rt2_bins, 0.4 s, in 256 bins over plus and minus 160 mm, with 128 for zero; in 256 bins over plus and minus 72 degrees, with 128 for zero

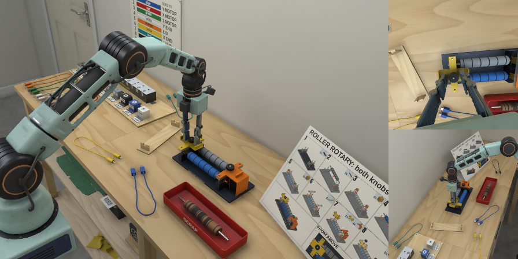R 649 126 96, 0 0 -100, 20 -98 0, 37. Base. Camera -72 -739 888, 54 63 -56, 77 -64 2

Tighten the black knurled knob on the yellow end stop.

0 128 128 129 128 128 208 186 128 128 128
